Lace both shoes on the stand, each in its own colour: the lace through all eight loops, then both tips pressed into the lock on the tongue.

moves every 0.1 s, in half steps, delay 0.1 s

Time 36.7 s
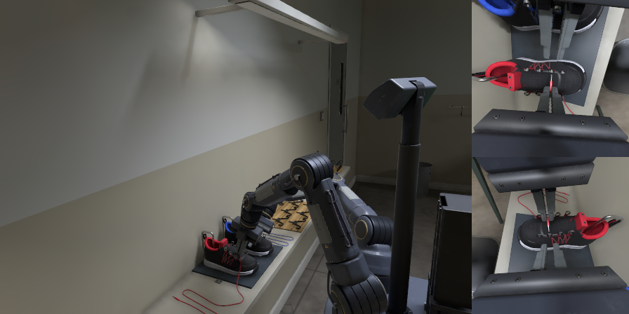C513 R504657540446569452417466544012e608619600 L496656524472594519583534455004e549560456

hold
hold
hold
R500498496 L500498496
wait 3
R497502497 L498502501
R493506494 L497506503
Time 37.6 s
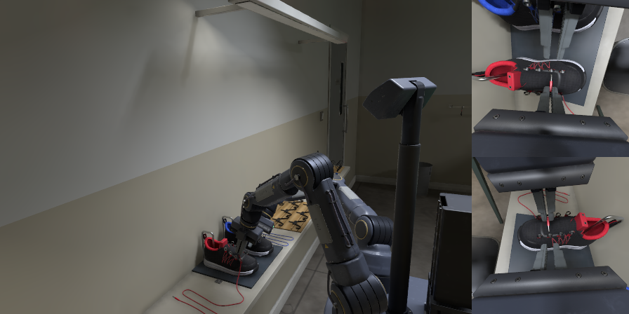C513 R504657540446569452417466544012e607619599 L496656524472594519583534455004e549560456

R492510491 L501506508
R491512489 L505504511
R493510488e484510498 L508504514
R493506488e486504497 L509504516
R495502489e490500498 L508504514
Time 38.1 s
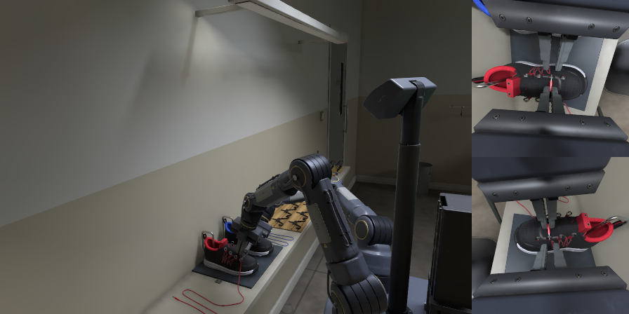C513 R501660538446569452417466545012e604620599 L497658528472594519583534455004e549561459

R497500493e493502499 L507504510
Re496502500
hold
hold
R501500497500502500488
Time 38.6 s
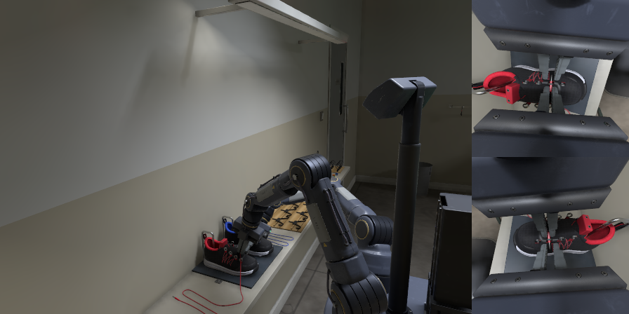C513 R501661537446569452417466544012e603620599 L498659530472594520583534455004e549561461

hold
hold
hold
hold
hold
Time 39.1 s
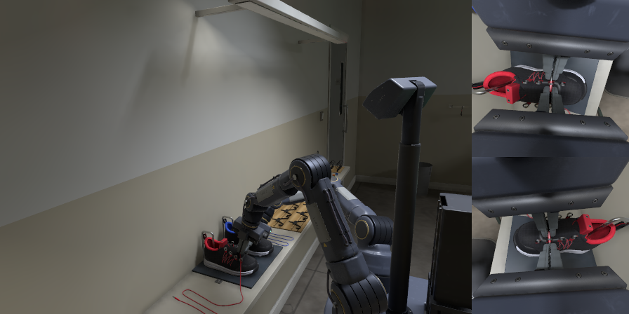C513 R501661537445569453418466545002e603620599 L498658530472594520583534455004e549561461

hold
hold
L501500497500500500510
L501500497500500500508
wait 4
R503498503 L501494497
R507502510 L504488498
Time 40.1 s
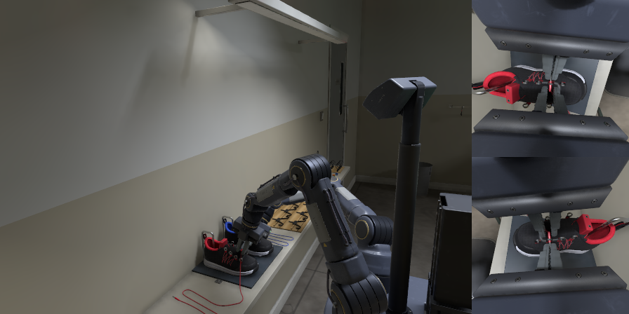C513 R501661537445569453418466545002e603620599 L498659530472594520583534455012e549561461

R510506518 L508480499
R512508523 L513472499
R511504519507500497500 L511472495504502498500
R507498510520502491500e489460490 L506480493509504496500
R506490504531504486500e475432478 L500488489512506493500
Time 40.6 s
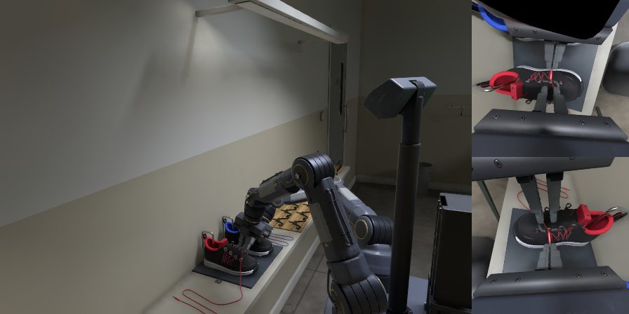C513 R503662542446570454417466545002e607621600 L500653530472594520582534455012e551560458

R506486504532506484500 L496490486514506492500
R507484506533508486500 L494488485514506492500
R507482506531508486500 L493488483515506494500
R507478506531506486500 L489488481515504494500
R508476508530506485500 L488490477514504492500
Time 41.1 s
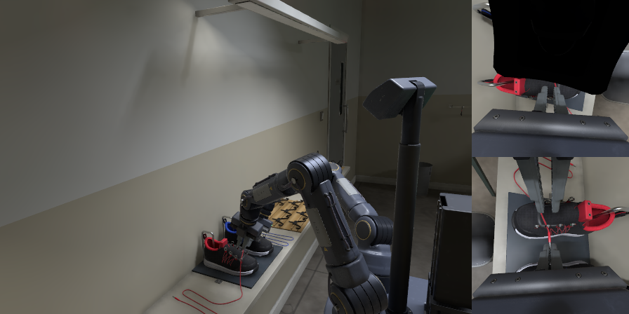C513 R504659544454587480415465539002e600601592 L499651527480592533582534455012e546558448

R508474508532506484500 L485492476514506492500
R506472504531506486500 L485492476515506494500
R510468509526504489500e481470471 L481494471516508491500
R514464518517502493500e500480485 L473494464521510489500
R513464514507504497500e509484492 L468496457525510487500
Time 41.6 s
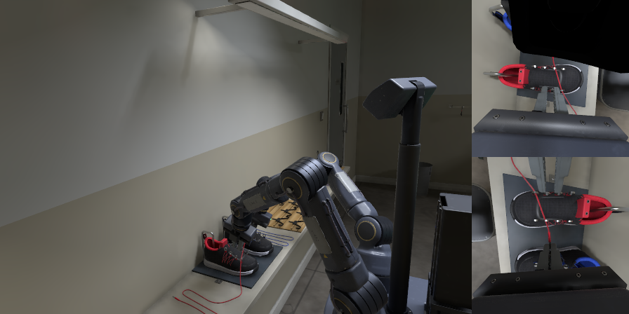C513 R506652546466594507412466534002e593589582 L494649520489588546582534455012e539559436

R508462499502506499500 L467500458529510485500
R494468470500506500500 L469504463529512485500
R473480438500506500500 L475510474527512486500
R458494418498508501500e427504462 L482510484521510489500
R453504416499508503500e420514461 L492506492513506494500
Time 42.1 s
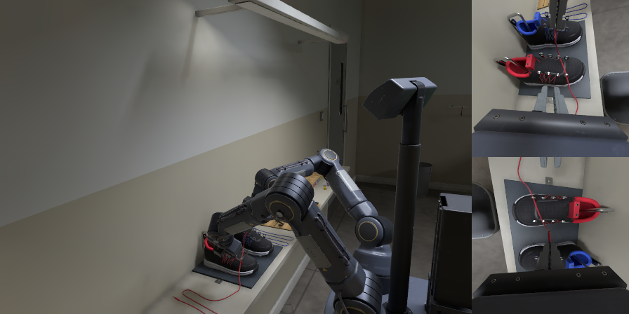C513 R505644542468594511414466537002e590585577 L486650511506574567583534455012e528565422

R451512417499506503500 L499502498507502497500
R450522424498506501500
R457528440498506501500
R472526464499506503500
R487516484
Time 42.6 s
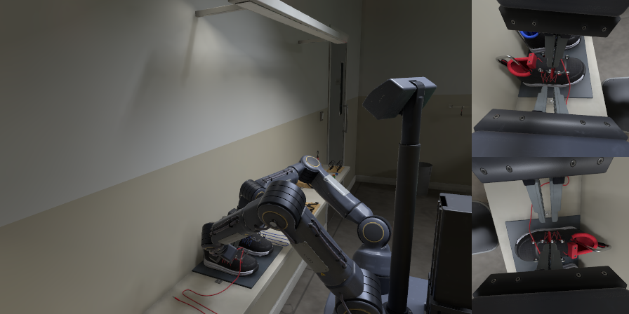C513 R491649521468594512416466543002e569589565 L484650510510569572583535456012e525568420

R498506494
hold
hold
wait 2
R503498501 L503498501
R503498503 L503500503
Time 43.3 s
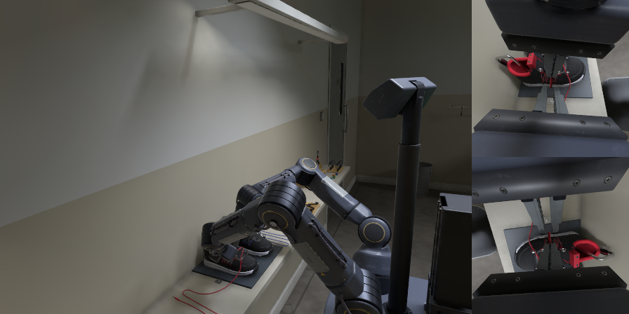C513 R489651519467594512417465545002e567590563 L484650510510569572583534455012e525568420

hold
hold
L504498500
hold
hold
L501504508
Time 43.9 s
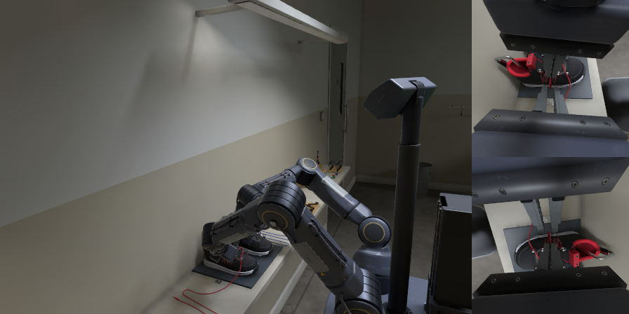C513 R489651519467594512417465545002e567590563 L485651510510569572583534455012e525568420

L505512515
L505512515498500501500
L503506507
R503498501 L501502502
hold
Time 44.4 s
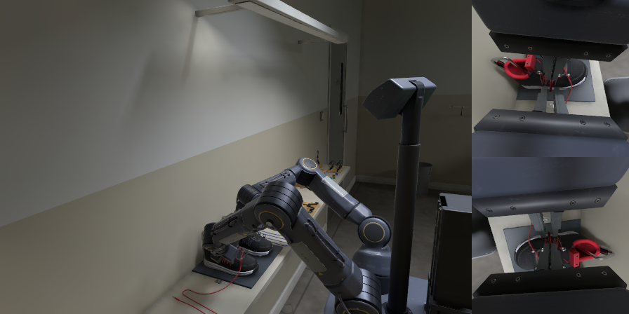C513 R489651519467594512417465545002e567590563 L485653513510570571582534455012e523569422

hold
L503498501500500500488
hold
hold
hold
hold
